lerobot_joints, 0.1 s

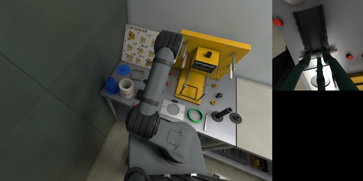R joints -64 86 53 124 0 4 59, 406 27 20, 0 0 -100, 99 12 0, 36. Torso joints 824. Base. Head -1 60. Camera 7 167 841, 50 -1 -87, -2 -100 0
{"j1.pos": -63.8, "j2.pos": 86.2, "j3.pos": 53.0, "j4.pos": 123.8, "j5.pos": 0.2, "j6.pos": 3.7, "j7.pos": 58.7, "grip.pos": 28, "t1.pos": 824.1, "forward.pos": 0.0, "left.pos": 0.0, "turn_left.pos": 0.0, "pan.pos": -1.0, "tilt.pos": 60.0}

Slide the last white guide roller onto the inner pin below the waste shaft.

{"j1.pos": -64.8, "j2.pos": 87.4, "j3.pos": 53.1, "j4.pos": 123.4, "j5.pos": 2.9, "j6.pos": 3.6, "j7.pos": 55.9, "grip.pos": 0, "t1.pos": 824.1, "forward.pos": 0.0, "left.pos": 0.0, "turn_left.pos": 0.0, "pan.pos": -1.0, "tilt.pos": 60.0}
